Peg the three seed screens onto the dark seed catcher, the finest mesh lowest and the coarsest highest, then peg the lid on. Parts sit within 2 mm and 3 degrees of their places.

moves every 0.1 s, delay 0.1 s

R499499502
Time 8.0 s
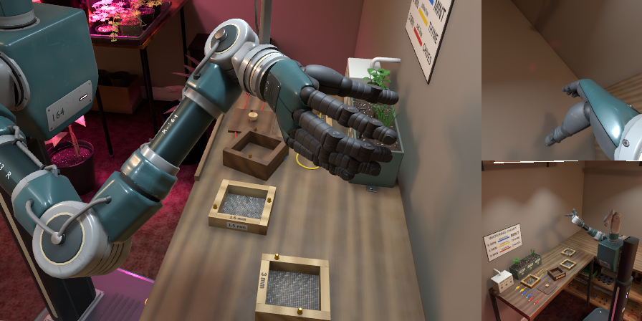C537 R531554341593512465466488407096t515488623i521606624m504606625r487607622l472604602e442603346

B499503500
B498511500
B496522500
B494534500
B492544501
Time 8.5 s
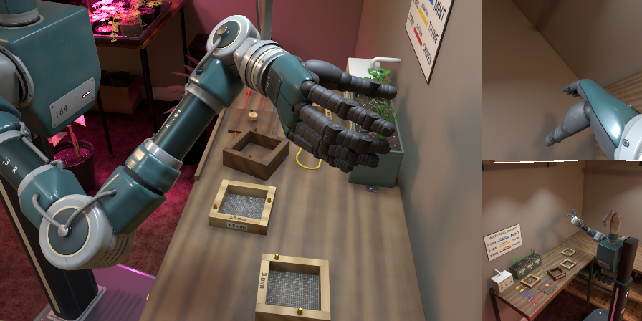C537 R532554347593512465466488407096t515488623i521606624m504606625r487607622l472604602e443603350

B491552501
B489558500
B489563500
R499500500 B488566500
B488567501
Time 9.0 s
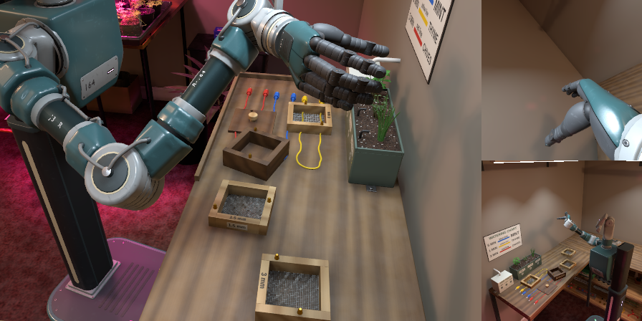C537 R539553377593512465466488407096t515488623i521606624m504606625r487607622l472604602e449603378

B488565500
B489562500
B490557500
B491551501
B492542501
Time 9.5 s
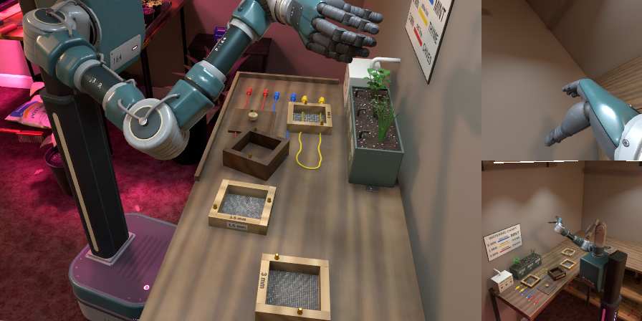C537 R546553411593512465466488407096t515488623i521606624m504606625r487607622l472604602e456603412

B494533500
B496522500
B498511500
hold
hold
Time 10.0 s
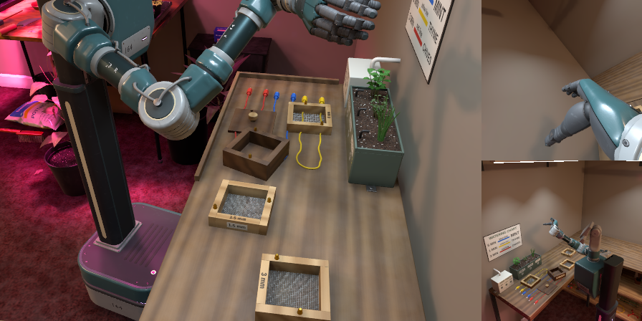C537 R549554425593512465466488407096t515488623i521606624m504606625r487607622l472604602e459603428

hold
hold
hold
hold
hold
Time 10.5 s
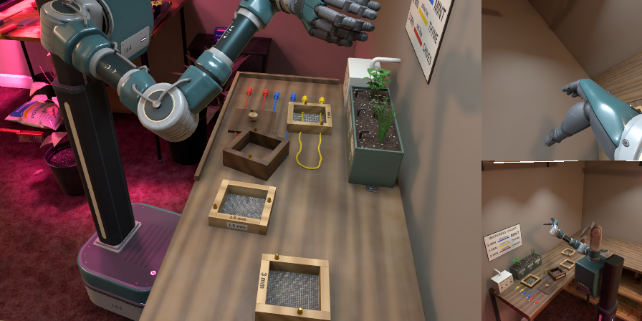C537 R548554424593512465466488407096t515488623i521606624m504606625r487607622l472604602e459603428

hold
hold
R499499502499499501500
R499499503496498502500
R498499503492497505500e491497489
R497500503487495508500
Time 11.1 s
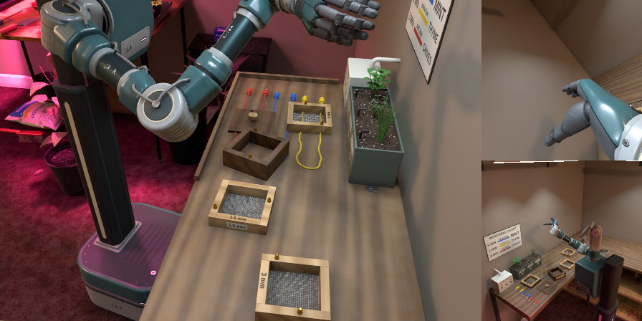C537 R548553424593513466468485406096t515488623i521606624m504606625r487607622l472604602e459603427

R496502504484494511500e482493479
R496508505481492514500e477491475
R494513504478491517500e471490472
R492521503476491520500e466490471
R488530502475490522500e460488470
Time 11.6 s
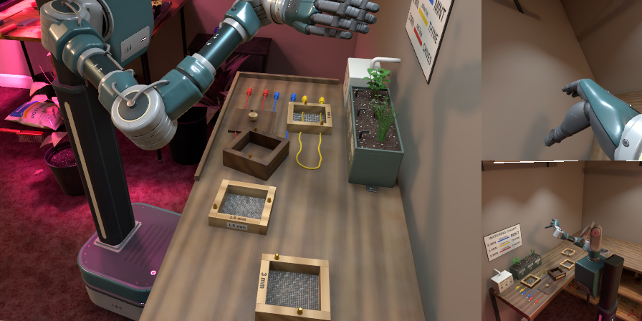C537 R547557425593524472486452413096t515488623i521606624m504606625r487607622l472604602e448599416

R484539501474489525500e456485471
R478548498475489528500e452484473
R472555495476489529500e449486477
R465561493479489530500e445487480
R458564492482489530500e445486485
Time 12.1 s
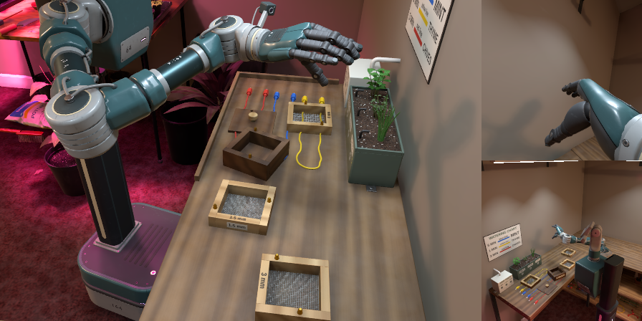C537 R536581424580553471532422445096t515488623i521606624m504606625r487607622l472604602e424591401

R452565493485489529500e442487488
R448562495488489527500e444488493
R446557499492489525500e448490498
R446552502495490523500e449492500
R448545505497491520500e454493503
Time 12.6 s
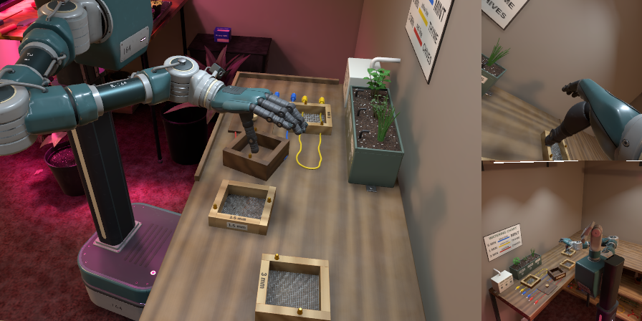C537 R509616420552579468576440476096t515488623i521606624m504606625r487607622l472604602e395585396

R453536508499492517500e459494504
R459529510501493513500e466495506
R467522510502494510500
R476515508502496507500
R485509506501498505500
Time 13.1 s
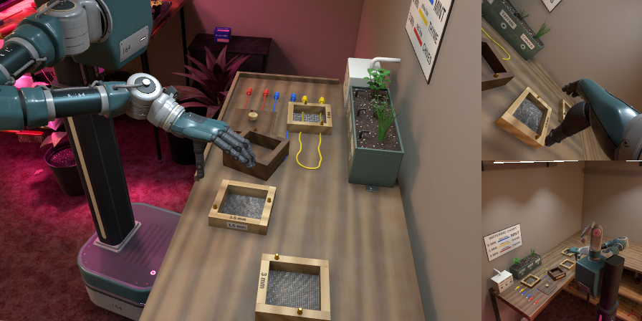C537 R485635423533591473592463489096t515488623i521606624m504606625r487607622l472604602e376582399

R493504504
hold
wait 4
R500499502
hold
R499499502
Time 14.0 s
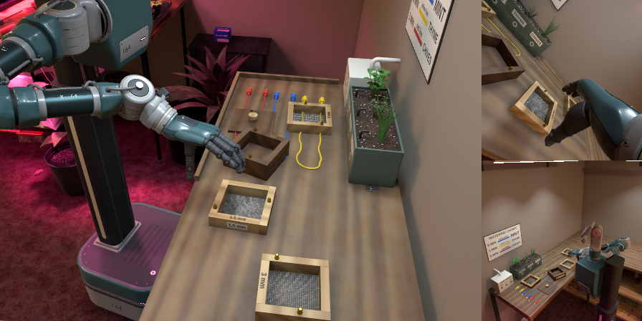C537 R481637425529592474594468490096t515488623i521606624m504606625r487607622l472604602e373582399

hold
hold
R500503503t500503501i500497501m500497500r500497500l500498501
R501507504t500508501i500492501m500491500r500491500l500494503
R502511504t500512501i500489501m500488500r500488500l500492504
R502513504501500501500t500512500i500488500m500488500r500488500
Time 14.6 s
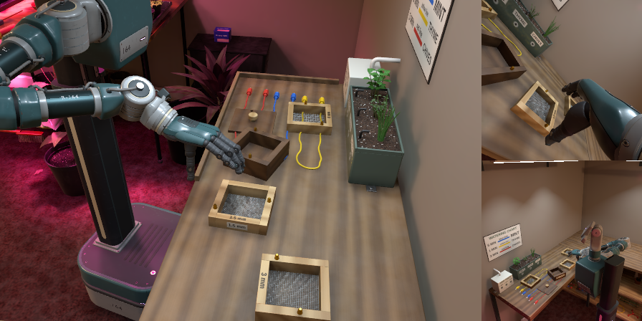C537 R481639426529592474594468490096t515491624i521602625m504603625r488603622l472602604e374583399

R501514504t500511500i500489500m500488500r500488500l500496502
R500514504t500512500i500489500m500488500r500488500l501493503
R500514504t500514500i500488500m500488500r500488500l501489503
R500514503t500513500i500489500m500488500r500488500l501484502
R500514502t500511500i500488500m500488500r500489500l500487501
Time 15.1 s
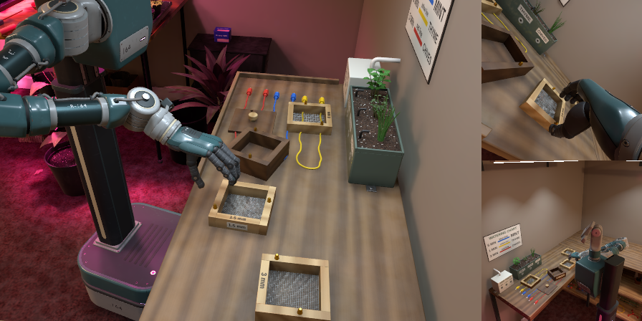C537 R482646427528593475594469490059t515510624i521584626m504584625r488584622l473591609e378584398

R500514501t500502500i500498500m500499500r500495500l500492500
R500514501t501512498i500493499m500497499r500496500l500495500
R500514501t500501500i500498500m500498500l500497500
R499513501i500498500m500499500l500498500
R499512502t500510498i500493499m500496499
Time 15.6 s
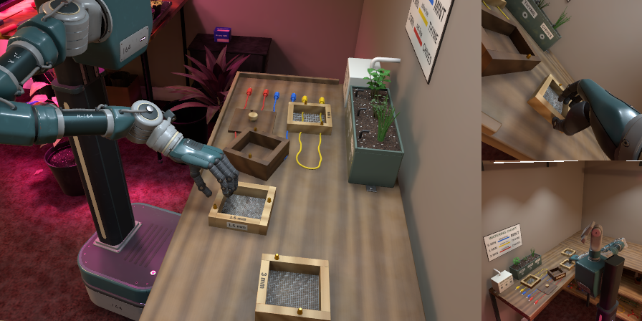C537 R482654427528593475594469490034t516524624i521572625m504575625r488573622l473576609e381587398

R499509502t500499500i500499500m500498500
R500507501t500506499i500496500
R500504501t500494502i500504501m500500501
R500502501t500496501
Ri500503500
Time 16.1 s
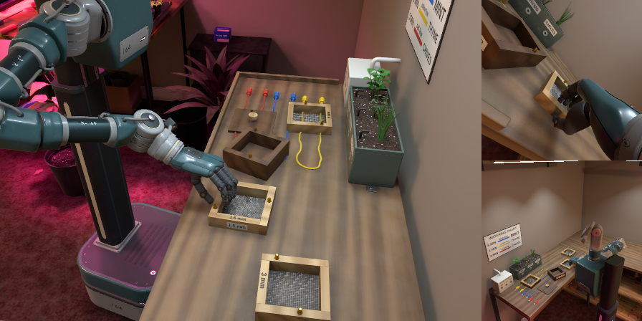C537 R482659427528593475594468490030t515526624i521569625m504572625r488573622l473575610e382588398

hold
hold
hold
Rt500515500i501494501m500492500
Rt500518499
Rt501519498i501494501m500491500
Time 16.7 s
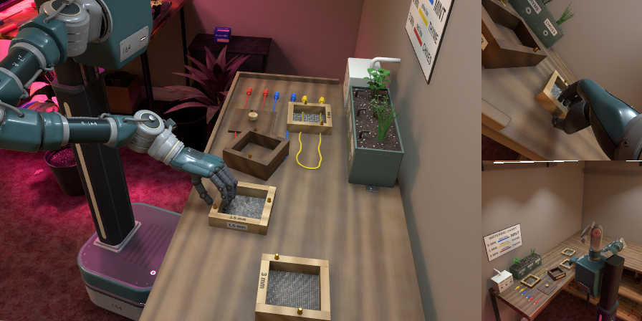C537 R482659427528593475594469490027t515527625i522570626m504569626r488573622l473575610e382588397

Rt502516497i500493500
Rt503522493i500492499m500496499
Rt503525491i499493500m500493498
Rt502526490i499492499m500490496
Rt502525490m500487495
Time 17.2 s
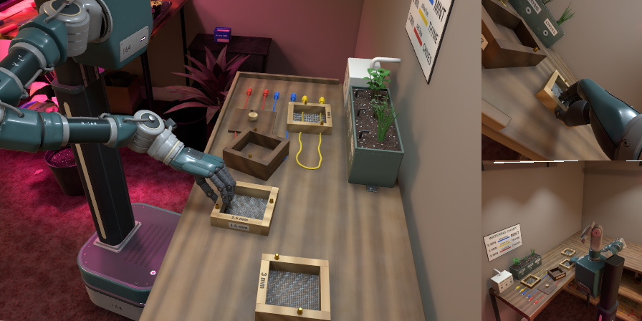C537 R482659427528593475594469490011t516542624i522568628m504567627r488573622l473575610e382588398

Rt501525489
Rt501524490
hold
hold
R499494501
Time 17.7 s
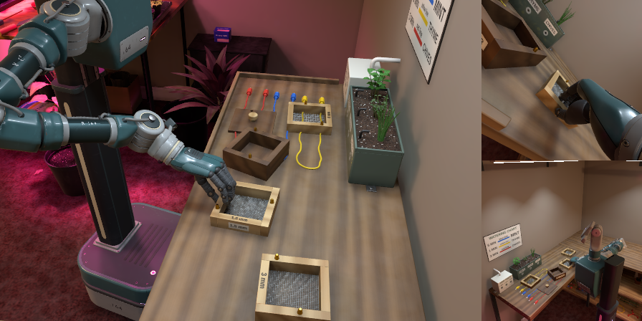C537 R482659427528593475594469490011t516542624i522569628m503567627r488573622l473575610e382588397

R499487502500501500500
R501476505500503500500
R503468510500506499500e506492498
R507466518500511499500e524496496
R510469524500516500500
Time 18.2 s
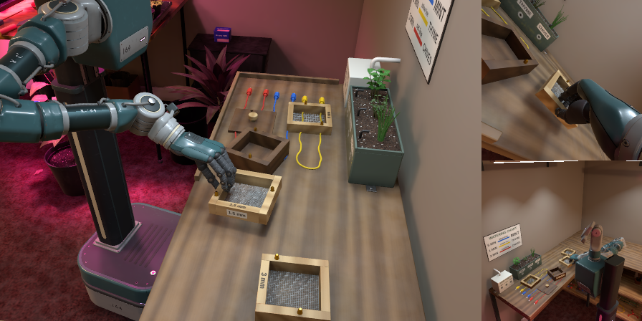C537 R482649429527593474593468483010t516543624i522569628m503567627r488573622l473575610e383586397

R511476527500518501500
R511482527499518500500
R512487527499519500500
R512490527500519500500
R512493527500519500500e567506522
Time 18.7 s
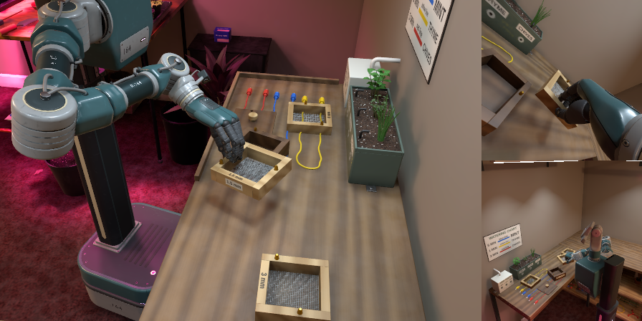C537 R488638442516593466583469455010t516543624i522569628m503567627r488573622l473575610e414589398

R513495527501518500500e565490527
R513496526500517501500e566458531
R512496523500517501500
R512495521499518500500e549449540
R512498521500518500500e543453544
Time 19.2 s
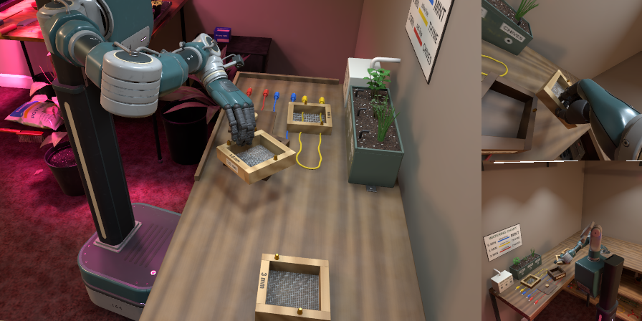C537 R495636455504593464565470430010t516543624i522569628m503567627r488573622l473575610e447579413

R513496522499519500500e536465543
R512499522500519501500e529481539
R513499521500518501500e524487536
R513499520500518501500e521490536
R513500520500518500500e518492534
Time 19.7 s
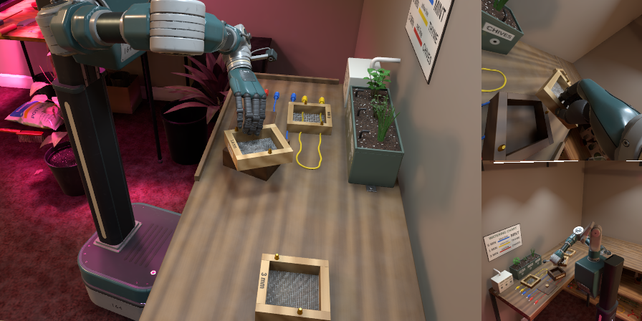C537 R501635465491593463537469413010t516543624i522569628m503567627r488573622l473575610e466563435

R513500520500518500500e516495533
R513500519500518500500e514497532
R512500517500518500500e513498533
R512500516500518501500e511499531
R512500516500518501500e510501531
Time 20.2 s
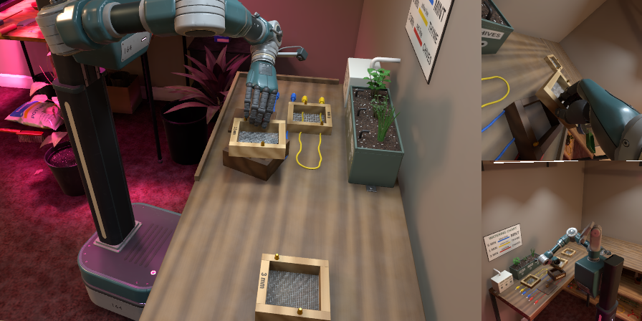C537 R508636475479593469506469405010t516543624i522569628m503567627r488573622l473575610e474560453

R511501515500518500500e508501530
R510502514500518500500e507503529
R509502513500517500500e506504528
R507503511500514500500e505505525
R505504508500511500500e503505519
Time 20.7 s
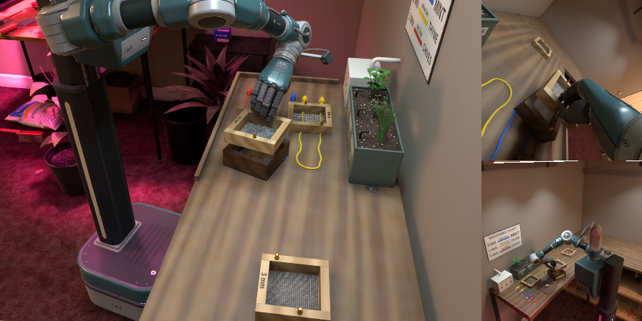C537 R514637482470593478475470408010t516543624i522569628m503567627r488573622l473575610e479561468

R503504505500508500500e503506514
R502505503500505500500
R500506502
R499505501499501500500
hold
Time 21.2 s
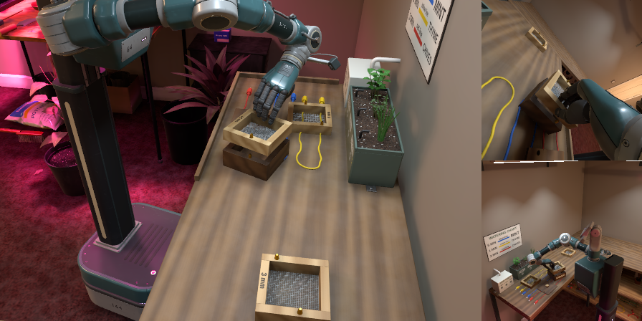C537 R515640484467593481465470411010t516543624i522569628m503567627r488573622l473575610e480564474

R499500500
hold
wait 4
R498500500
hold
hold
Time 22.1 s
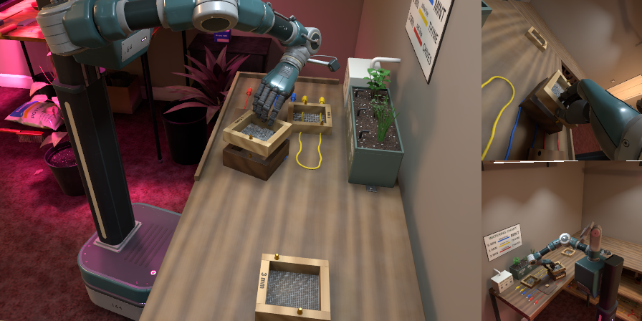C537 R515640484468593481465470411010t516543624i522569628m503567627r488573622l473575610e480564475

R497500501501499499500
R496501501502498498500e499500491
R497501500e499504489
R498501500501499498500e500505491
Re500505494
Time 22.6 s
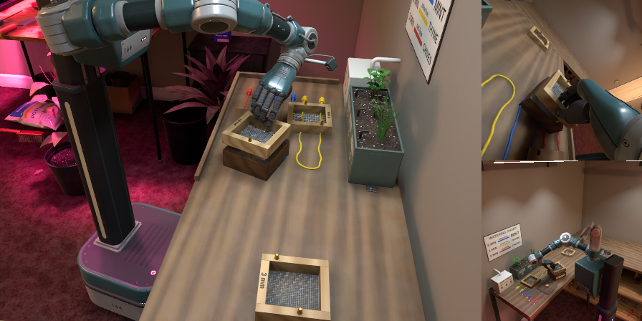C537 R514641484470594482466472410010t516543624i522569628m503567627r488573622l473575610e480565471

R498500500
hold
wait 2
R500500501
R500502501e501508499
R500504501
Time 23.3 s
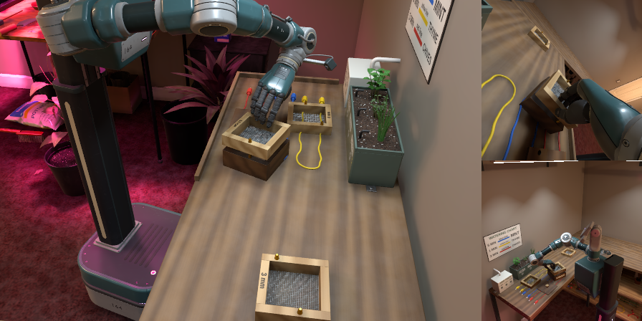C537 R514641484471594483466473410010t516543624i522569628m503567627r488573622l473575610e480566470

R499504500
R499504501
R499505501
R499505501
R499504500
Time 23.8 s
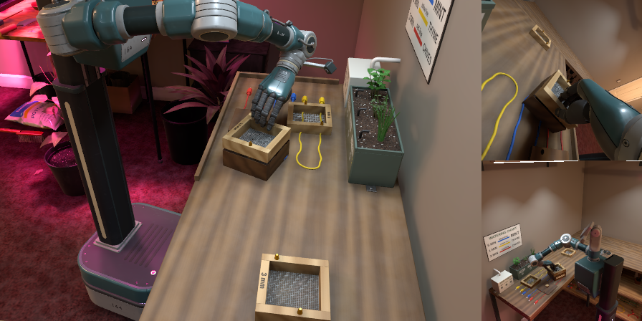C537 R514644484471594483466473410010t516543624i522569628m503567627r488573622l473575610e480569469

R499502500
R499501500
R499501501
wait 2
Rt500502499i500494499m501493498
R499500501t500499500i500499500m500499500
Ri500501500m500501500r500501500l500501500
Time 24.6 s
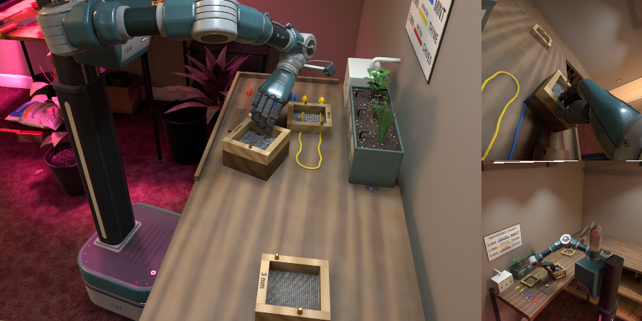C537 R514645484471594482466473410010t516543624i522570628m503567627r488573622l473575610e480570469

R499500501t500499500i500502500m500502500r500502500l500502500
Rt500499500i500502500m500502500r500503500l500503500
R499500500500500499500t500498500i500503500m500502500r500504500l500504500
Rt499488500i499503498m500506499r500508500l500509500
Rt499483500i499504498m501510498r500513500l500513499
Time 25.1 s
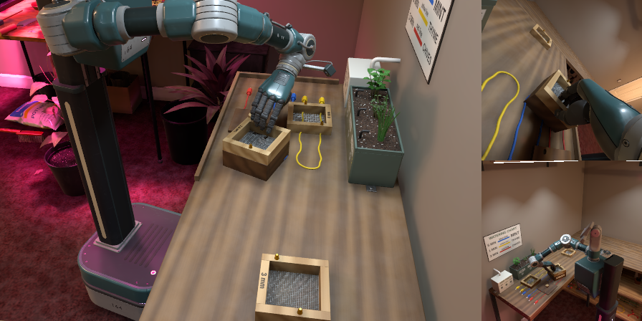C537 R514646484472594483466473410019t516538625i522574628m503571627r488578622l473580610e480569469

R499499501t499479499i499506497m501513498r500515500l500516497
R499496501t500485500i500504499m501508499l500509497
R499490501500500501500i500502499m500502499r500504500l500503499
R499480501m500497500r500499500l500499501e498486502
R499469501t500499500i500499500m500496500r500496500l500496502e496474504
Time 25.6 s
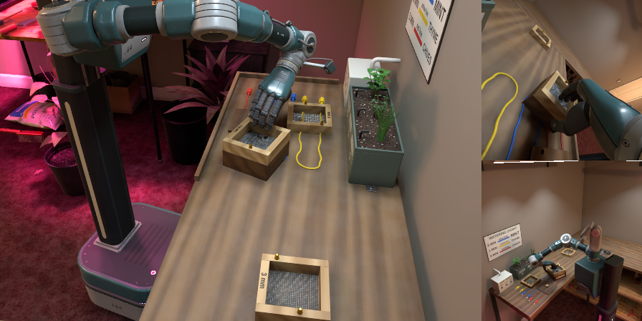C537 R514643484471594483466473410048t515517625i521578626m504582625r487592622l472595607e480568469

R499468492500499499500m500496500r500495500e494471498
R500476473499497499500r500495500l500497501e492480481
R502487457498496499500r500496500l500498500e491492467
R503494450497495498500r500496500e490498463
R502499449497494497500r500496500l499498500e488496465
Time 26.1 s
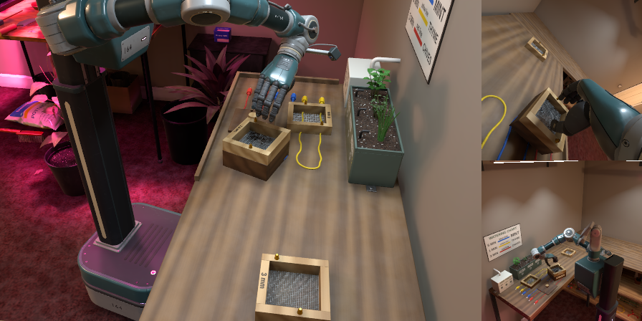C537 R515631471473594480470472409046t515517625i521577626m504578625r488585622l473589609e476557462

R501499449497494497500r500495500l500495500e487493469
R501499450497494497500r500495500l500494500
R502500450497494498500r500496500l500494500
R502500450497494498500l500496500
R502500449497494497500e485495476
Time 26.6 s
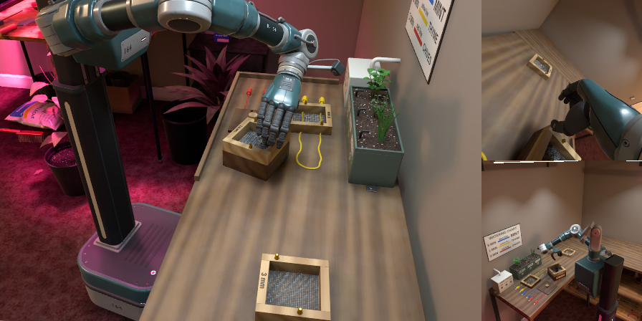C537 R516631443480594473479469407046t515517625i521577626m504578625r488579622l472582609e469554445

R502499450498494497500e484495477
R502499450498494497500e484496478
R502501450497494497500e483504474
R502502450497494497500e481512470
R502504450498494497500e479520467
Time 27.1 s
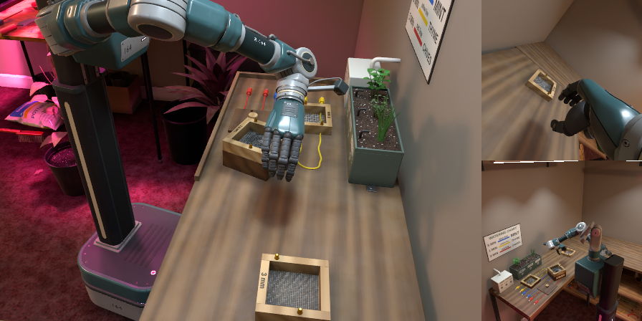C537 R518631415488594467488466407046t515517625i521577626m504578625r488578622l472580609e460552432

R502506450498494497500e478526467
R502509451497494497500e478531469
R501515452497495496500e480532474
R501520459498495497500e486529482
R501524472498496498500e492524490
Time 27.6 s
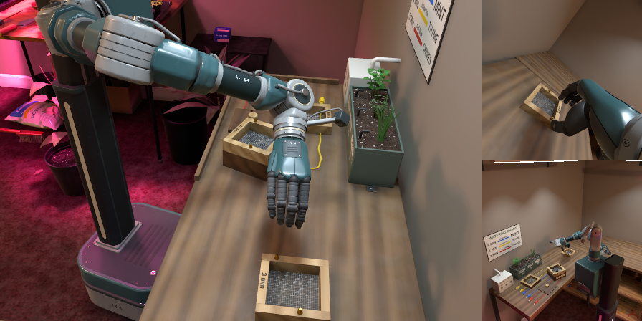C537 R520637388496593464495463407046t515517625i521577626m504578625r488578622l472580609e449566415

R501523485e497523495
R500518495e498520497
R499512499500500499500
R499505501
R500501502
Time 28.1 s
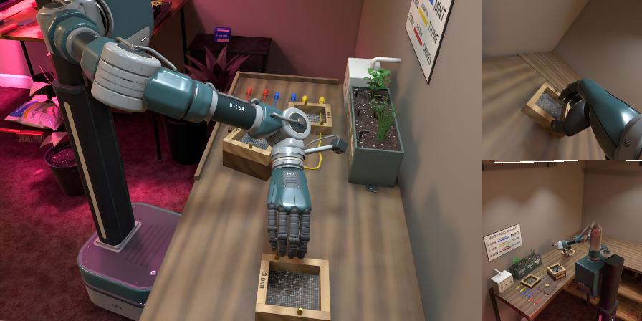C537 R520647382498593463498463407046t515517625i521577626m504578625r488578622l472580609e446576412

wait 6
R499499502
hold
hold
hold
R502506502t500505500i500495500m500495500r500495500l500495500
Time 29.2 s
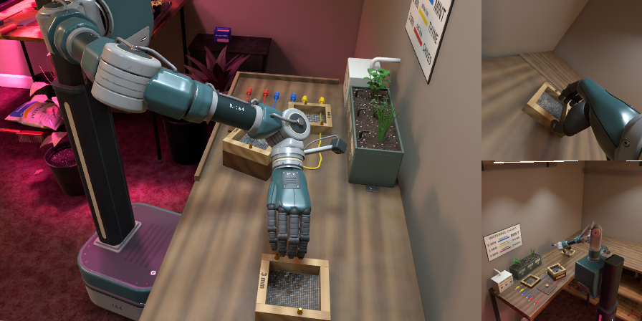C537 R520647382499593463498463407046t515517625i521577626m504578625r488578622l472580609e446576412

R503514502
R503520502m500495500r500495500
R501520502t500507498i500495499l500498500
R500516502t500501500i500499500
R499512501t500499500
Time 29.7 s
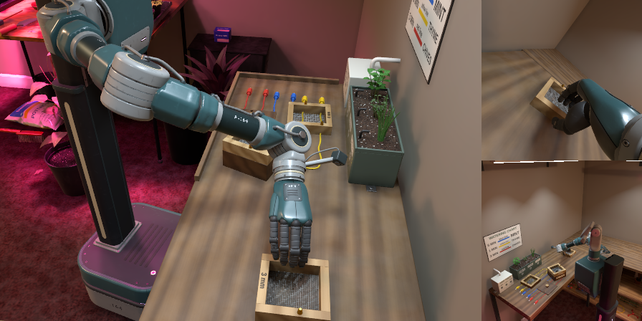C537 R521656382498593463498463407032t515524624i521571625m504572625r488573622l472575609e449581414

R499506501
R499502501
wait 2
Rt500515500i501494501m500492501
Rt500518499
Rt501519498i501494501m500492500
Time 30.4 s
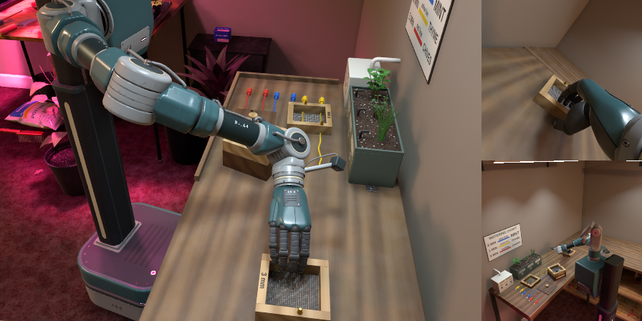C537 R521658382499593463498463407032t515524625i521571626m504571625r488572622l472574609e449583414

Rt502515497i500492500m500496499
Rt502518495i500492499m500496499
Rt503523493i499491499m501494498
Rt503526490i499489498m501491497
Rt502526490m501488495
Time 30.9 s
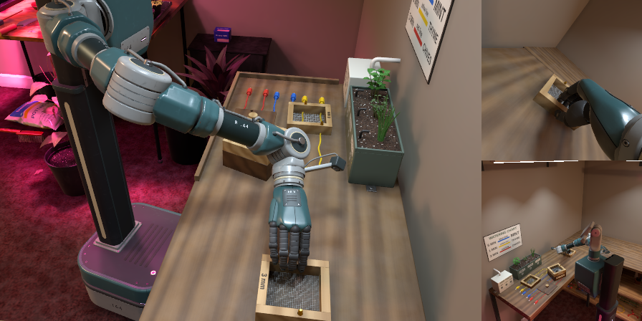C537 R521658382499593463498463407012t516539624i522567628m504566627r488572622l472574609e449583414

Rt501525489i499487497
hold
hold
R499494501
R499486502
R499475505
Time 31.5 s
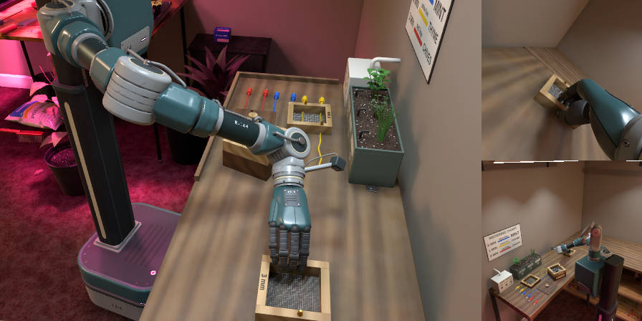C537 R521658382499593463498463407011t516541624i522568628m504566627r488572622l472574609e449583414

R499466511500501500500e498481499
R499460522500502500500e502477502
R498460533499503500500e505479505
R497466542499504500500e508483508
R496474548500505500500e512489511
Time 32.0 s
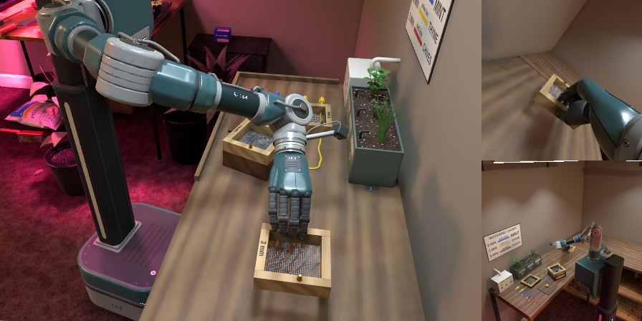C537 R521641391498593463495463407011t516541624i522568628m504566627r488572622l472574609e448573414

R497480552501506500500e516495514
R497486554501506500500e519490519
R496491555500506500500e524482527
R496492556500506500500e526478533
R496495556500506501500e526481536
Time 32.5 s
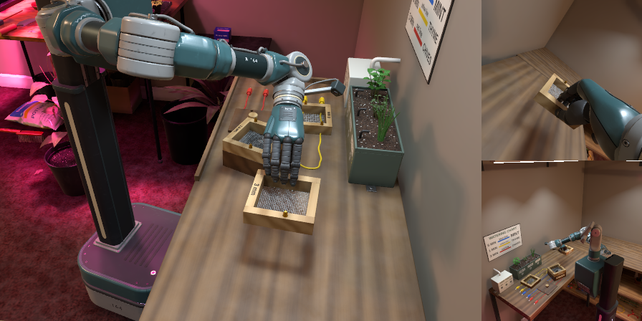C537 R519631420495593464485463408011t516541624i522568628m504566627r488572622l472574609e459563426

R496497555501506501500e525484538
R496499555501507500500e523493536
R496499555500507500500e521500535
R495500556500506501500e520499538
R495500556501506500500e518495542
